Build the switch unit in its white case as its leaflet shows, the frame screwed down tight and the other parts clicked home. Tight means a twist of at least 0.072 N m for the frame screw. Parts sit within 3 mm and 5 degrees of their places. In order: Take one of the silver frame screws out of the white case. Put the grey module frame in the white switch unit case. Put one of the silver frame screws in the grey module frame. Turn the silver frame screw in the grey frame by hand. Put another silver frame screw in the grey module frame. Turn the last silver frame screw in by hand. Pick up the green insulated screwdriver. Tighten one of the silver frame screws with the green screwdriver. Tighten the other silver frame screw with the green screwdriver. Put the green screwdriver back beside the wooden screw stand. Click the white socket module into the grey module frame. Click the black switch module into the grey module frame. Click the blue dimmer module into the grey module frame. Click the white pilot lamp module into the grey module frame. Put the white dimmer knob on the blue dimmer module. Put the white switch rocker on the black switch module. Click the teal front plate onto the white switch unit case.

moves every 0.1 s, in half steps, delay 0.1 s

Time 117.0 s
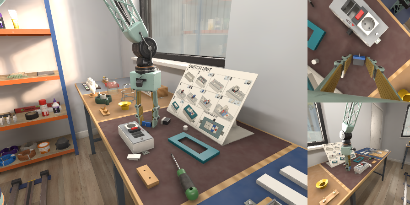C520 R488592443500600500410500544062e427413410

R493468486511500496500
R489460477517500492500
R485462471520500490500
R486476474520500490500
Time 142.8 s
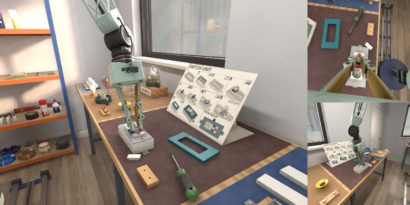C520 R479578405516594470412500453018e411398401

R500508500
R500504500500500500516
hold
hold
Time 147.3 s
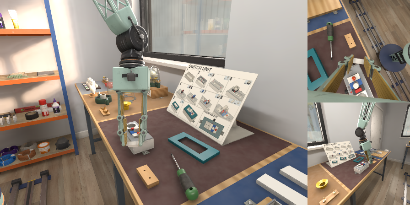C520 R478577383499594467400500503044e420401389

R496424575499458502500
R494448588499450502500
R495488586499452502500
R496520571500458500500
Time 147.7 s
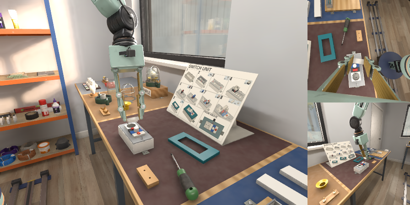C520 R477563399510594467404500471044e404391393

R498540547500470500500
R498540523503482499500
R501532512504490500500
R499520506
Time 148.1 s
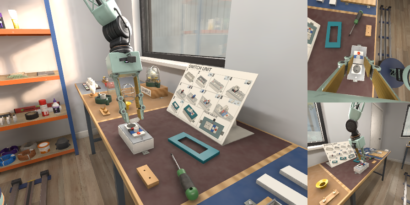C520 R477570408516594469412500453044e404394400

R499510502
hold
hold
hold
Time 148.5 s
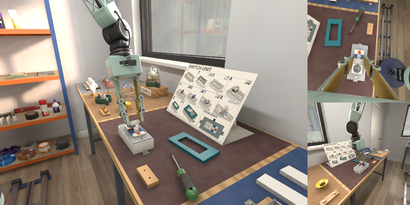C520 R476572409516594470412500452044e405395401

hold
R499504502
R499510502
R499520502
R500528500
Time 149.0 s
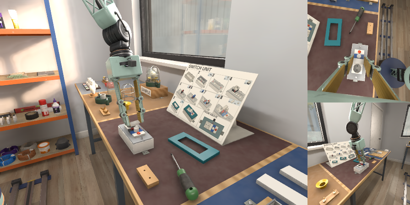C520 R476574409516594470412500452044e406395401

R500528500
R500522500
R499516502
R500516500
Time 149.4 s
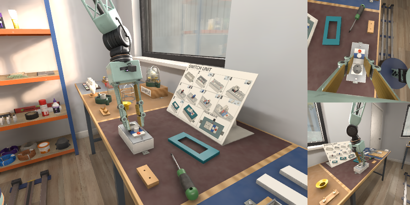C520 R476578409517594470412500452044e409397403

R500518500502500501500
hold
hold
R500514500
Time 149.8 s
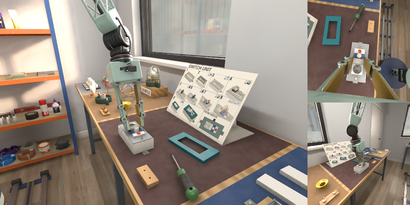C520 R476578409516594470412500452044e409397403

R500510500
R500508500
R500504500500500500515
hold
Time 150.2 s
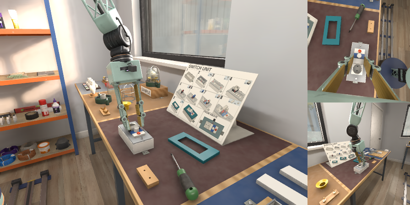C520 R476578409516594470412500452044e409397403

hold
hold
hold
hold
hold
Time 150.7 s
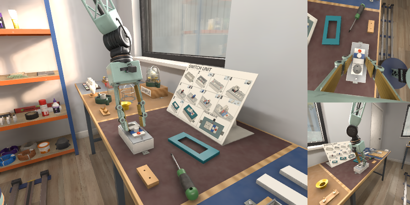C520 R476578409516594470412500452060e409398404

R504492500
R512484497
R539476492500498500500
R569476486500494500540
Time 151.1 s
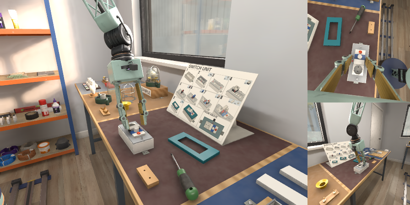C520 R479576408517594470412500452060e409397403

R594488478500494500540
R611502475500492500540
R620516475499492497534
R616522475499492497500
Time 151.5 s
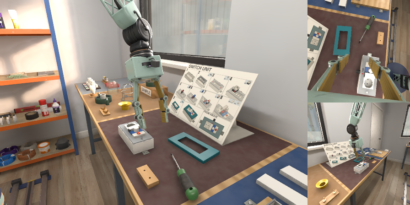C520 R500574404516595472415499447094e417401398

R611530475498492495500
R604538476499492493500
R586540481499492493500
R564534486
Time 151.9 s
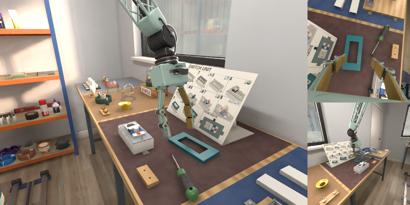C520 R523581399517594472418498443107e432412396

R541524493501496494500
R521514497
R507506499500498496500
hold
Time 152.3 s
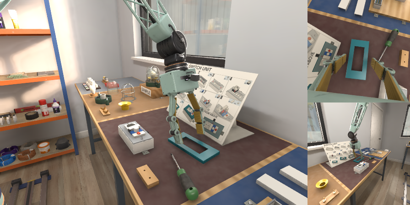C520 R531585397519594473419499442107e440418395

hold
R500498500
hold
hold
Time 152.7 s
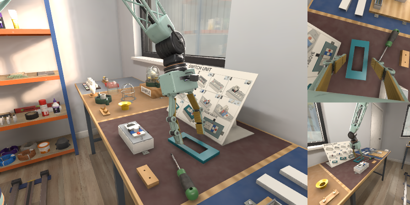C520 R531585397520594473419500441107e439418395

R503508499
R504516495
R508526493
R508530493
R507524494
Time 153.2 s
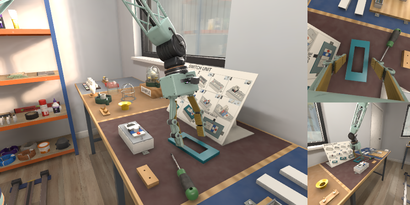C520 R532588396520594472419500441106e441420395

R504512497
hold
hold
hold
